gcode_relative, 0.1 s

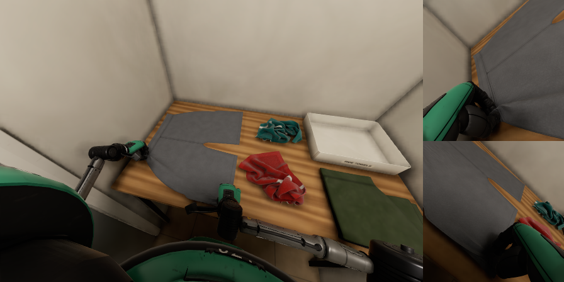R 305 30 16, -2 1 -100, 99 11 -2, 0, tips 14 48 121, 18 59 125, 4 57 124, -12 54 122, -28 56 109. L 419 441 16, 6 1 -100, -100 -6 -6, 0, tips 17 -47 121, 16 -62 125, 4 -59 124, -12 -55 122, -28 -57 109. Base. Head 14 46. Camera 123 19 587, 63 17 -76, 25 -97 -2

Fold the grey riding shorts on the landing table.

T1 G91 G1 X0.0 Y0.5 Z3.7
T2 G91 G1 X-0.7 Y-0.2 Z2.1
